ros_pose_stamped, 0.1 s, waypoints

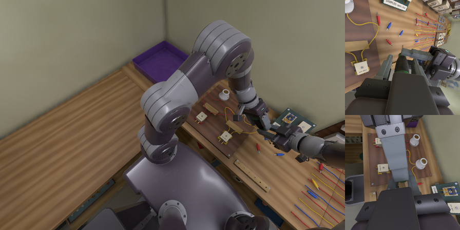R 440 -60 178, 24 67 -70, 96 -4 29, 27. L 436 -35 197, 14 -70 -70, -21 -71 67, 53. Base. Camera -12 46 749, 34 34 -88, 71 -70 0
right_pose: {position: {x: 0.4405, y: -0.0595, z: 0.1782}, orientation: {x: -0.629, y: -0.674, z: -0.357, w: 0.153}}
right_gripper: {position: 0.0269}
left_pose: {position: {x: 0.4363, y: -0.0346, z: 0.1968}, orientation: {x: 0.919, y: -0.070, z: 0.106, w: 0.373}}
left_gripper: {position: 0.0535}
base: {forward: 0.0000, left: 0.0000, turn_left: 0.000}

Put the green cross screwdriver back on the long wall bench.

right_pose: {position: {x: 0.4404, y: -0.0594, z: 0.1789}, orientation: {x: -0.629, y: -0.673, z: -0.358, w: 0.150}}
right_gripper: {position: 0.0171}
left_pose: {position: {x: 0.4345, y: -0.0264, z: 0.2039}, orientation: {x: 0.920, y: -0.074, z: 0.106, w: 0.370}}
base: {forward: 0.0006, left: -0.0002, turn_left: 0.000}
